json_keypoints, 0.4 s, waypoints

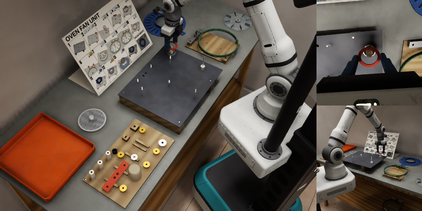R 566 165 128, 0 0 -100, 43 -90 0, 57. Base. Camera -402 826 1170, 52 -32 -79, -52 -85 0
{"arm": {"points": [565.8, 165.9, 248.2, 549.6, 200.2, 128.0, 582.4, 130.8, 128.3]}, "base": [0.0, 0.0, 0.000]}

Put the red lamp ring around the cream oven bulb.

{"arm": {"points": [566.4, 165.5, 214.0, 552.9, 194.5, 93.9, 580.5, 136.1, 94.1]}, "base": [-0.1, 0.0, 0.001]}
